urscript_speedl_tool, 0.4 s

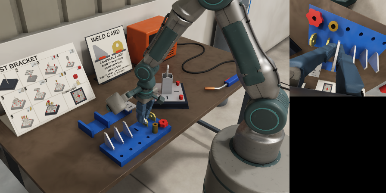R -4 735 940, -8 99 7, -66 0 -75, 5. Base. Camera 1640, 1 55 83, 100 -1 0

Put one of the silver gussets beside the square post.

speedl(in_tool([0.033, -0.195, -0.059, -0.04, 0.00, -0.38]), a=5)
rq_move(254)
set_base([0.000, 0.000, 0.000])
